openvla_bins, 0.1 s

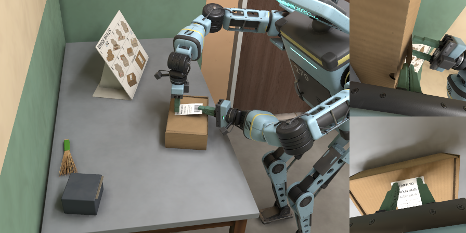R 11 -44 1663, -2 80 60, 7 -59 80, 40. L 112 -31 1656, -88 -21 42, -8 -80 -59, 0. Base. Camera 1062, 2 -80 -60

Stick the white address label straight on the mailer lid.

128 130 130 128 128 128 92 128 128 128 128 128 128 11 128 128 128
